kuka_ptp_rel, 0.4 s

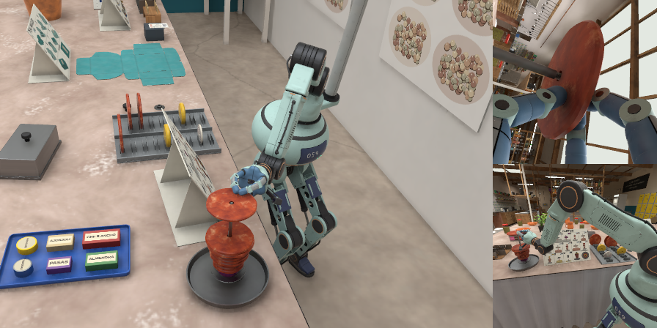R joints 54 47 96 9 -72 3, 397 -648 278, 48 -84 24, -13 21 97, 6, tips 0 -17 146, 7 5 145, -5 4 146. Torso joints 238. Base. Camera 1196 -1258 1060, -65 51 -56, 58 81 6

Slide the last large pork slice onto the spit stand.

PTP_REL {A1 -0.09, A2 0.70, A3 -0.21, A4 0.06, A5 -0.50, A6 0.02}
GRIP(0.0)
